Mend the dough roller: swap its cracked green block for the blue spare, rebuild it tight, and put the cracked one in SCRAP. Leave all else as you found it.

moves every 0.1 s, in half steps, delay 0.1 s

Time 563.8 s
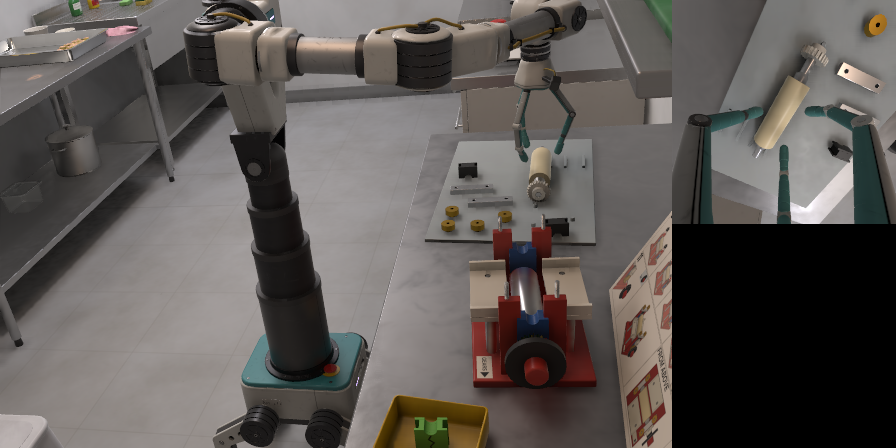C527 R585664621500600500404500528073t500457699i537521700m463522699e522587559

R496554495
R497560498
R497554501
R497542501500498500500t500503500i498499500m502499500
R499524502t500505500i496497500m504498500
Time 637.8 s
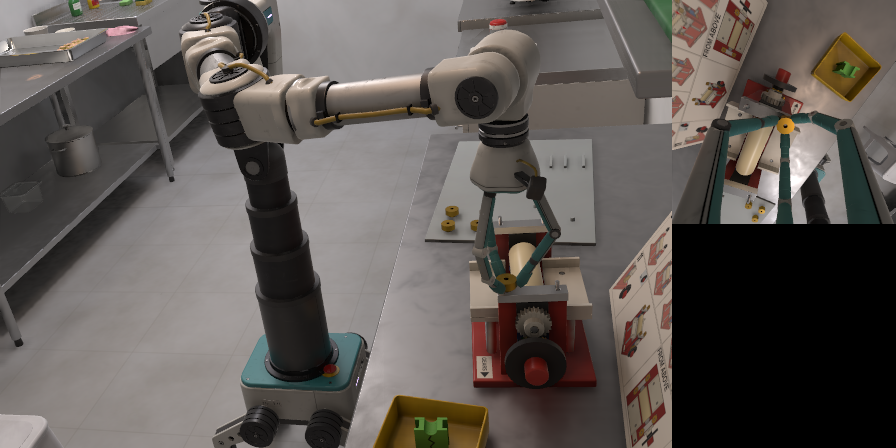C527 R537639460500600500407500536021t500485699i516508699m486510698e454577494

R497500501500646500500
R496500502500646500500
R496500502499646502500e506500502
R496500502500646500500
R496500502500644500500
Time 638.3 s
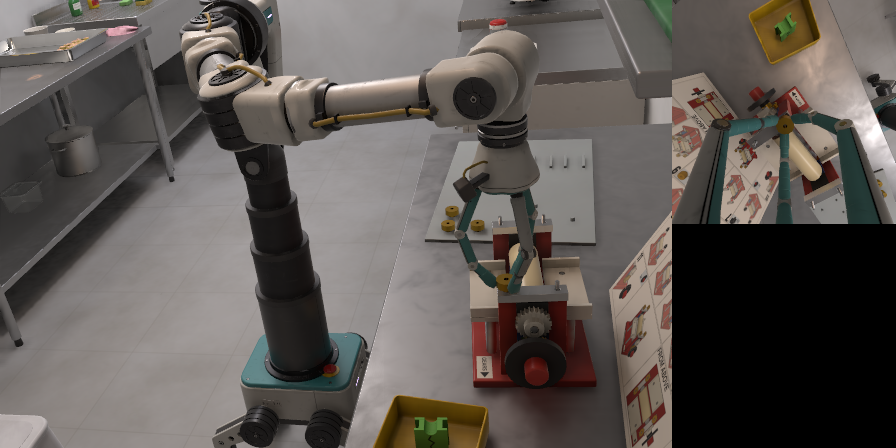C527 R537639460500600500496500600021t500485699i516509699m486509698e454577494

R495500504500644500500
R495500504500646500500
R497500505500646500500
R497500505500646500500
R497500505500646500500
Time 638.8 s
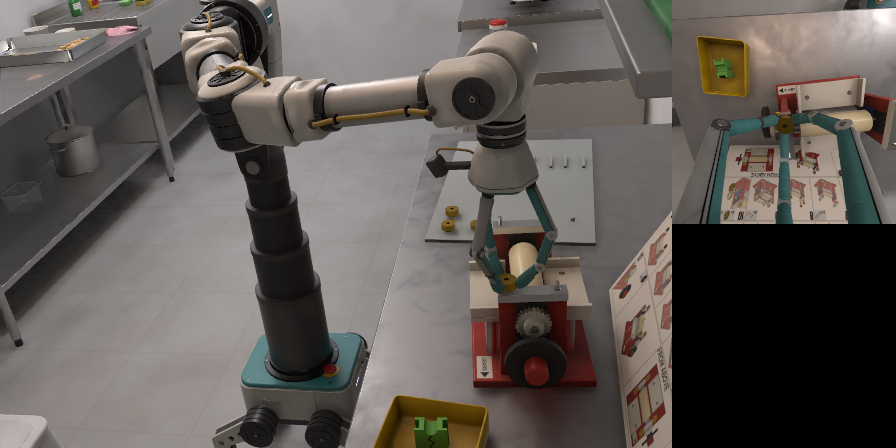C527 R536639460500600500584500554021t500485699i516509699m486509698e454577494

R498500506500638500500t501510497i483492494m513492495e504498501
R498500506500602500500t500503499i494497498m505497498
R498500506500550500500t500499500i501500500m500501500
R498500503500478500500t500499500i501501500m499501500
R498498503500416500500t500499500i502501500m499501500
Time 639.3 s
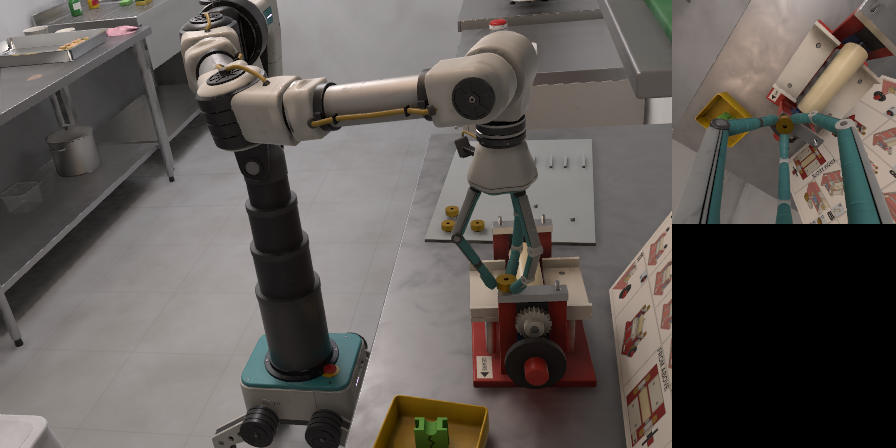C527 R536639460500600500600500498025t500483699i517509699m484510699e454577494

R499498502500378500500t500498500i502501500m499501500
R499496502500362500500t500497500i503501500m498502500
R499496502500358500500i502501500
R501496503500356500500t500497500
R501496503500356500500t500497500m499500500
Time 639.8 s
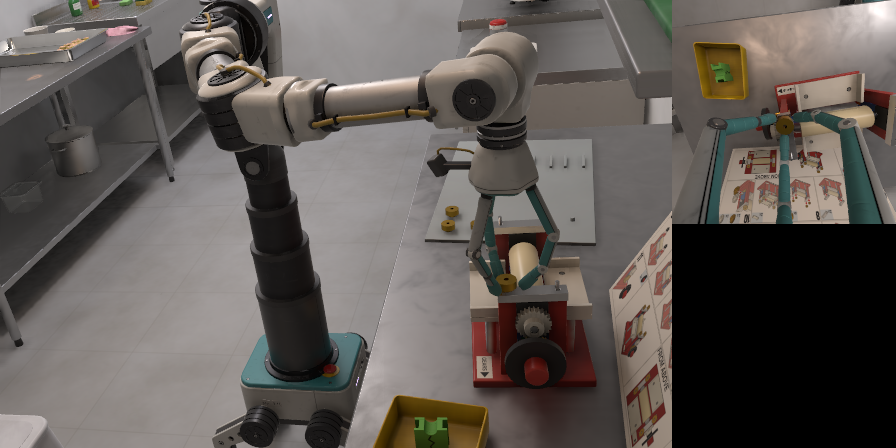C527 R537639460500600500560500580032t500479699i520511699m481512699e454577494

R499496504500356500500i500501500
R499496504500354500500m499500501
R499496504500354500500m499500501
R499496504500356500500
R499496504500356500500e506496502
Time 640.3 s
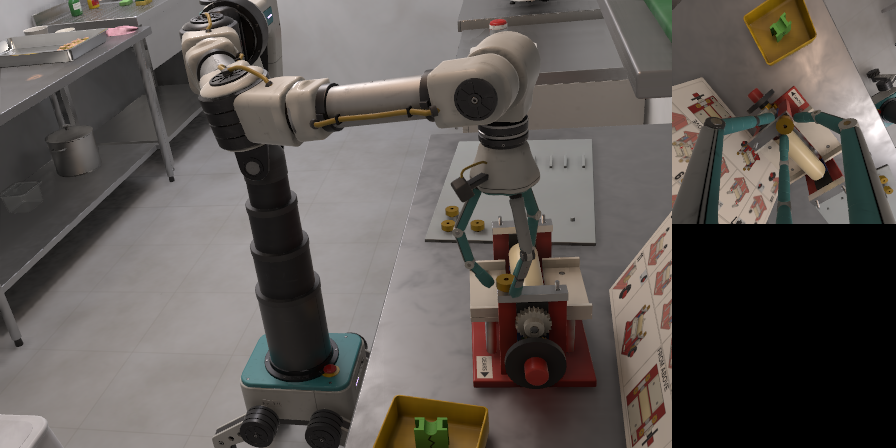C527 R537639460500600500470500595034t500477699i520512699m480512700e454577494

R499496504500356500500
R499494504500356500500
R499496504500356500500
R498496506501356498500
R497496505501356498500
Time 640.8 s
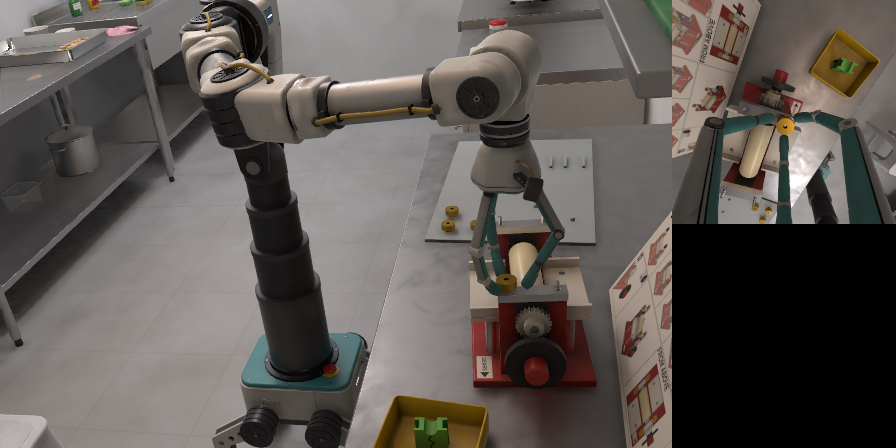C527 R537639460500600500403500522034t500477699i520512699m480512700e455576494

R497496505501356498500
R497496505500356500500
R497496505500354500500
R497496505500354500500
R495496504500356500500
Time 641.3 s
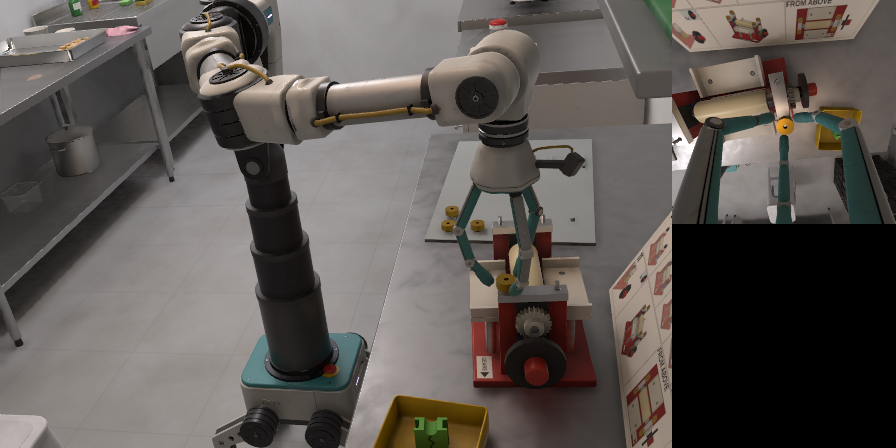C527 R537639460500600500440500420034t500477699i520512699m480512700e454577494

R495496504500356500500e500492500
R496496502500356500500
R496494502500356500500
R496496502500362500500t500501501i498499501m503498500
R496496502500400500500t500504501i497498501m505497500
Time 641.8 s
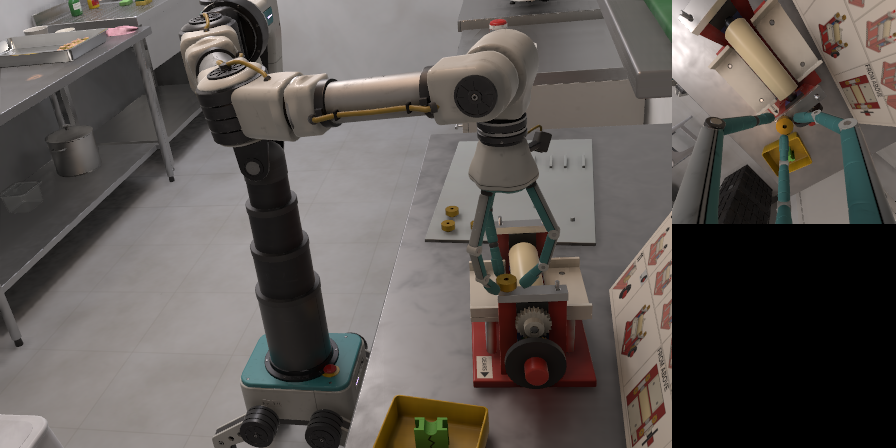C527 R537639460500600500538500408033t500477699i520512699m480511700e453575494

R498498503500442500500i496497500
Rt500506500i495497500m505497500
Rt500506500i495497500m501500500
Rt500506500i499500500
Rt500506498i492495497m509495497
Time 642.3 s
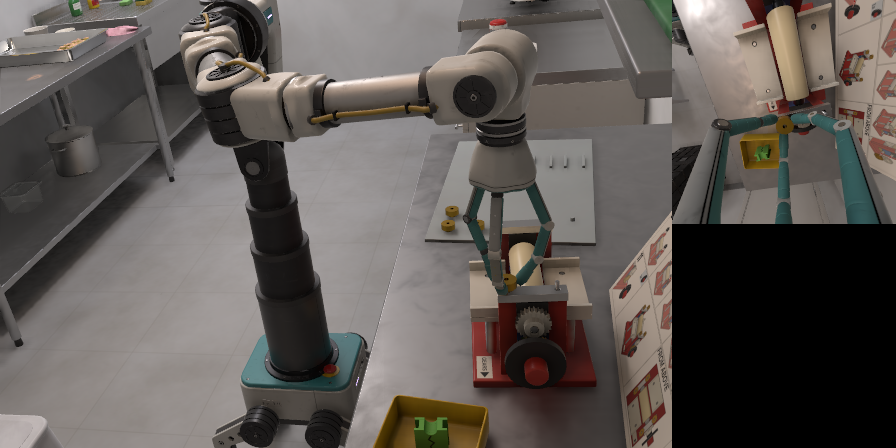C527 R536639460500600500560500420023t500483700i515510700m484509700e453576494

Rt500510496i486491494m517491494
Rt500511495i484490493m518490493
hold
R499496504500508500500m516492494
R499496504500546500500
R499496504500590500500
R499496504500624500500
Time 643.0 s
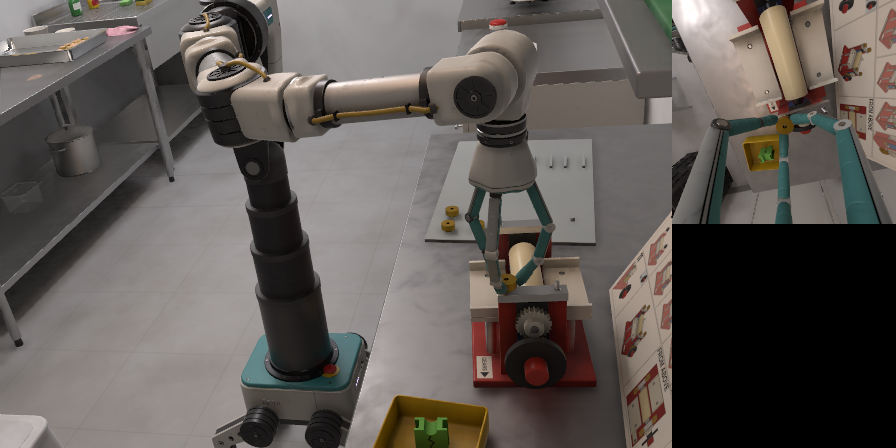C527 R536639460500600500542500409022t500483699i515508699m485509699e454576494

R499496504500640500500
R499496504498644499500i484493494m515491494
R501496503498644499500
R501496503498644499500
R501496503500644500500
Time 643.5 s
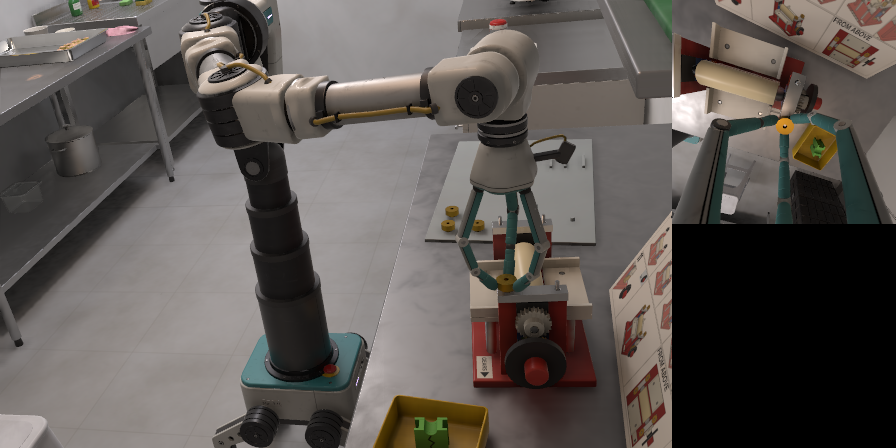C527 R537639460500600500444500417022t500484699i516508699m485509699e454576494

R501496503500644500500i483494494m515490494
R499496502498644499500
R499496502498646499500e504498501
R499496502498646499500
R499496502500646500500
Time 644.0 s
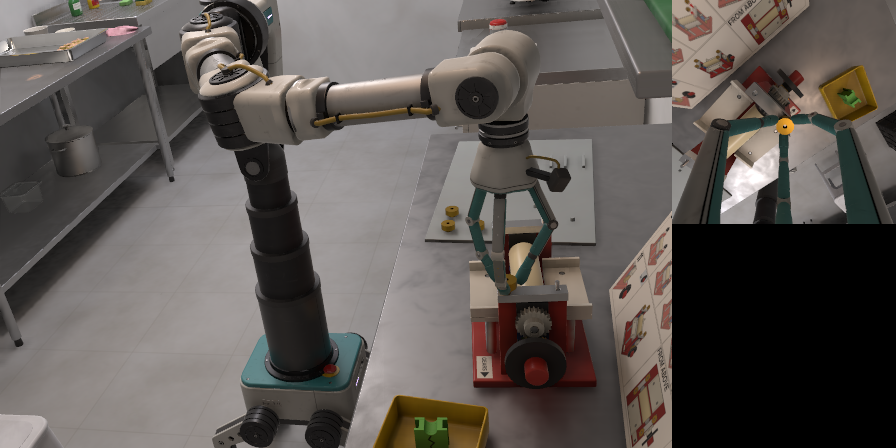C527 R537639460500600500400500496021t500484699i515510699m485508699e454577494

R498496503500644500500
R498496503500644500500
R498496503500644500500
R496496502498644499500
R496496502500644500500t500512497i481490493m518491494
